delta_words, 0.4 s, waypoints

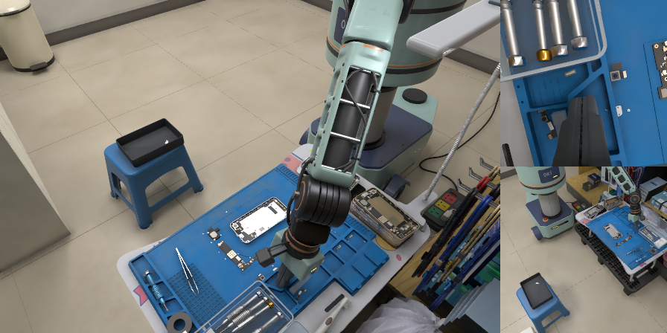R 49 662 308, -27 94 -20, -63 -1 78, 0. Camera 1083, -1 71 70, 100 1 0

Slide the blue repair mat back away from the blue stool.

R right 3 down 1 near 3 tipaway 0
